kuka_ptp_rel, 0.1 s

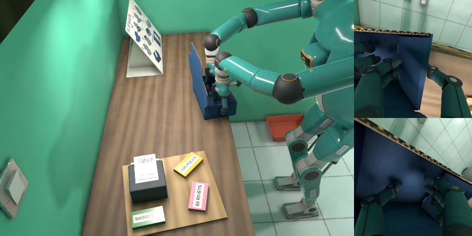R joints 80 38 -58 78 87 -77 -78, 540 -35 29, -4 36 -93, -62 72 31, 44, tips 0 -30 145, 12 30 147, -12 31 147. L joints 95 41 -78 83 87 -81 -18, 528 73 41, 1 -1 -100, -17 99 -1, 41, tips 0 28 146, 12 -30 147, -12 -31 147. Torso joints 452. Base. Camera 694 1060 907, 2 -73 -68, -100 3 -6

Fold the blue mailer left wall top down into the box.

R: GRIP(55.6)
L: PTP_REL {A1 -0.25, A2 0.20, A3 -0.06, A4 0.21, A5 -0.16, A6 0.19, A7 -0.02}
L: GRIP(32.8)
L: SET_thumb({thumb_x 0.0, thumb_y -1.9, thumb_z -0.5})
L: SET_index({index_x 0.0, index_y 1.6, index_z -0.2})
L: SET_middle({middle_x 0.0, middle_y 1.6, middle_z -0.5})
